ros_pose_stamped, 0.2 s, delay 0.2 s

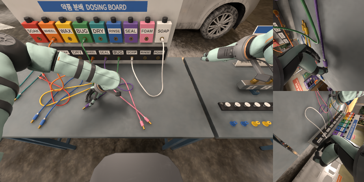R 498 -301 1076, 69 -41 -60, 31 91 -27, 0, tips 15 32 90, 15 48 92, 6 37 62. L 422 249 862, -60 54 -59, -78 -57 26, 25, tips 13 -11 105, 16 -48 92, 3 -49 105. Base. Head 0 45. Camera 156 -1 1327, 58 0 -81, 0 -100 0
right_pose: {position: {x: 0.4983, y: -0.3012, z: 1.0763}, orientation: {x: 0.085, y: 0.889, z: -0.193, w: 0.406}}
right_gripper: {position: 0.0000}
right_thumb: {thumb_x: 0.0149, thumb_y: 0.0316, thumb_z: 0.0904}
right_index: {index_x: 0.0154, index_y: 0.0475, index_z: 0.0916}
right_middle: {middle_x: 0.0055, middle_y: 0.0370, middle_z: 0.0621}
left_pose: {position: {x: 0.4219, y: 0.2490, z: 0.8625}, orientation: {x: -0.769, y: 0.453, z: 0.442, w: 0.089}}
left_gripper: {position: 0.0248}
left_thumb: {thumb_x: 0.0129, thumb_y: -0.0110, thumb_z: 0.1046}
left_index: {index_x: 0.0156, index_y: -0.0478, index_z: 0.0918}
left_middle: {middle_x: 0.0033, middle_y: -0.0489, middle_z: 0.1050}
base: {forward: 0.0000, left: 0.0000, turn_left: 0.000}
head: {pan: 0.000, tilt: 0.785}

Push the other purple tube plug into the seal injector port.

right_pose: {position: {x: 0.4983, y: -0.3013, z: 1.0763}, orientation: {x: 0.085, y: 0.889, z: -0.192, w: 0.407}}
right_thumb: {thumb_x: 0.0149, thumb_y: 0.0313, thumb_z: 0.0905}
right_index: {index_x: 0.0157, index_y: 0.0470, index_z: 0.0914}
right_middle: {middle_x: 0.0055, middle_y: 0.0370, middle_z: 0.0622}
left_pose: {position: {x: 0.4177, y: 0.2533, z: 0.8482}, orientation: {x: -0.770, y: 0.452, z: 0.442, w: 0.089}}
left_gripper: {position: 0.0247}
left_thumb: {thumb_x: 0.0129, thumb_y: -0.0108, thumb_z: 0.1046}
left_index: {index_x: 0.0153, index_y: -0.0472, index_z: 0.0920}
left_middle: {middle_x: 0.0037, middle_y: -0.0488, middle_z: 0.1047}
base: {forward: 0.0001, left: 0.0000, turn_left: 0.000}
